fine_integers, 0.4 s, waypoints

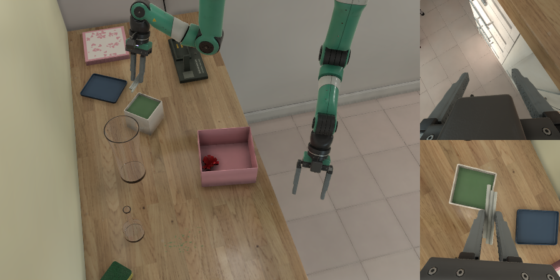R 90 -446 1061, 37 -7 -93, -11 -99 3, 19. L 330 200 907, 48 0 -88, 0 -100 0, 80. Base. Camera 1089 37 2134, -59 -13 -80, -21 98 0
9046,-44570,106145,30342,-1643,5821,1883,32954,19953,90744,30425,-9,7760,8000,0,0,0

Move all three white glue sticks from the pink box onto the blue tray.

4988,-56319,101640,29006,-9284,5448,0,32977,19957,90758,30443,-4,7766,8000,2,15,1
